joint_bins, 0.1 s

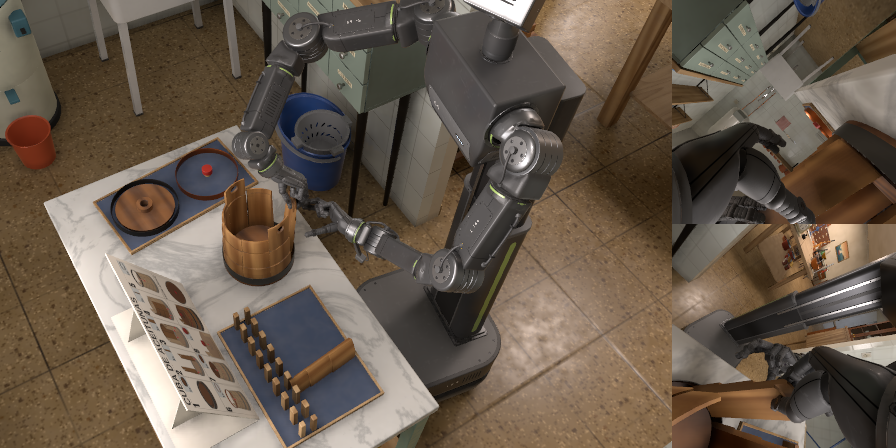R joints 71 32 -102 75 124 -74 -151, 452 -101 193, 9 43 -90, -99 14 -3, 1, tips 12 31 104, 20 44 106, 6 45 105, -8 35 47, -18 35 43. L joints 29 18 -97 74 -104 -39 56, 415 -93 118, 96 -28 -5, 28 96 -1, 78, tips 13 6 105, 20 -85 105, 5 -85 105, -8 -34 55, -18 -32 49. Torso joints 922. Base. Camera 836 906 1637, -26 -52 -82, -92 38 6

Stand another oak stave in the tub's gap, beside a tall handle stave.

128 128 128 128 128 128 128 0 128 128 128 128 128 128 128 128 128 128 128 128 128 128 128 127 130 129 130 130 129 126 244 128 127 128 128 130 128 128 129 128 128 128 128 128 128 128 128 128 128 128
